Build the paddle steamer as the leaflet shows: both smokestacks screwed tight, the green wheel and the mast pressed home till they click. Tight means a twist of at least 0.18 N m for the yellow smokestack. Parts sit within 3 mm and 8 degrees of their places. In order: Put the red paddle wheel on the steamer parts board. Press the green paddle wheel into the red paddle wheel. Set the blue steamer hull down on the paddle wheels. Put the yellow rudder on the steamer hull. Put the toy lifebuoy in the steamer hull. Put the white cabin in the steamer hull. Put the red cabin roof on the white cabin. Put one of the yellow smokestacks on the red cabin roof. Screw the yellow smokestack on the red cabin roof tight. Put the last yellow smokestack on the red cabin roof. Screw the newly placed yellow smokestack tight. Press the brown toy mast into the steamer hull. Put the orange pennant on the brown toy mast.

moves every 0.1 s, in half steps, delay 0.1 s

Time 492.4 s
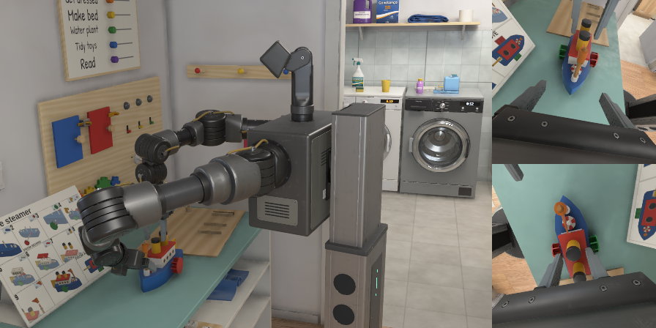C515 R426662645500600500403500524043e469583683 L417670611518561577597500476102e428592509

R556422515500500500500e521404552
R573426511e527402552
R585430510e535398547
R581436508e539400534
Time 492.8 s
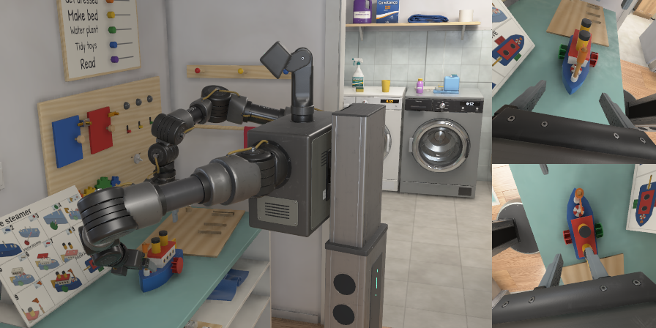C515 R437647647499600501403499524043e473565693 L417670610518561577597500476102e428593509

R555456507e528432519
Re513470507
R504498500
hold
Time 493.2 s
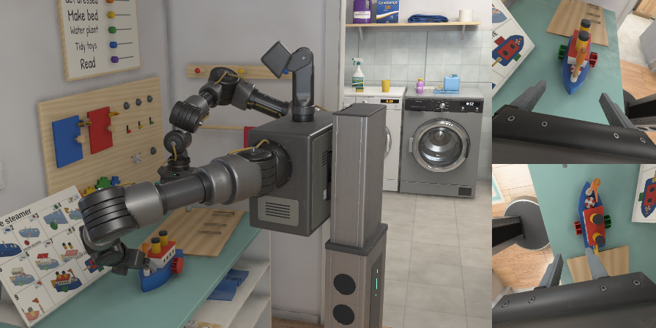C515 R446640648499600501403499524043e478551697 L417670610518561577597501476102e428593509

hold
hold
hold
hold
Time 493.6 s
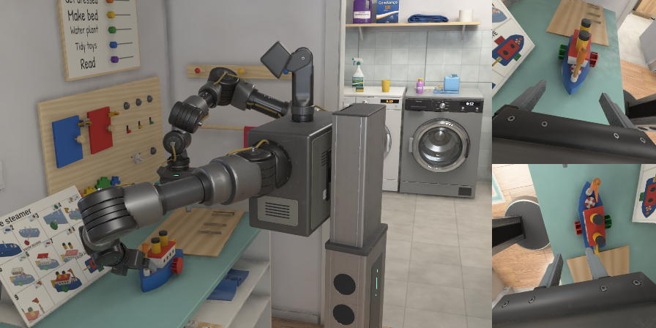C515 R446640648500600500403500524043e478551697 L417670611518561577597501476102e428593509

hold
hold
hold
hold
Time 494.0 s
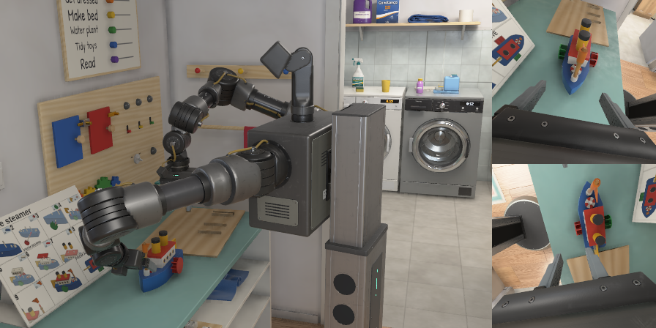C515 R446640648500600500403500524043e478551697 L417670611518561577597500476102e428593509

hold
hold
hold
hold
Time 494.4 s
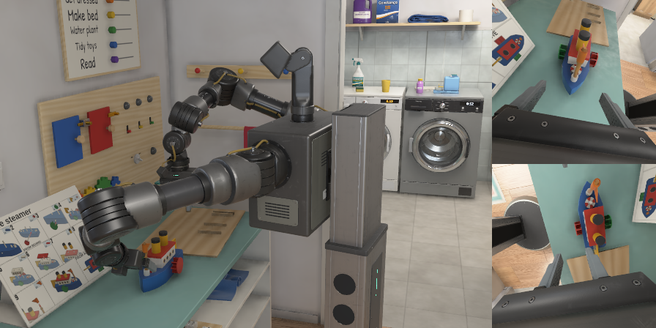C515 R446640648500600500403500524043e478551697 L417670611518561577597500476102e428593509

done
